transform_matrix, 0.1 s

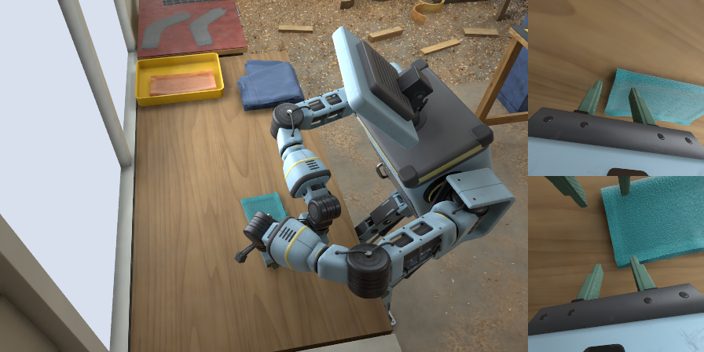R 430 94 50, 20 -5 -98, 7 -100 7, 47. L 536 96 50, -20 -9 -98, 7 -99 8, 46. Base. Camera 754 733 1198, -19 -63 -75, -96 29 0
right matrix: 0.978 0.067 0.199 0.430 0.079 -0.996 -0.051 0.094 0.194 0.065 -0.979 0.050; gripper: 0.047
left matrix: 0.977 0.069 -0.200 0.536 0.052 -0.995 -0.089 0.096 -0.205 0.077 -0.976 0.050; gripper: 0.046
base: 0.000 0.000 0.000

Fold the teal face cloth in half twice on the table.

right matrix: 0.977 0.067 0.201 0.433 0.077 -0.996 -0.043 0.088 0.198 0.057 -0.979 0.045
left matrix: 0.977 0.068 -0.201 0.535 0.051 -0.995 -0.089 0.095 -0.206 0.077 -0.976 0.045
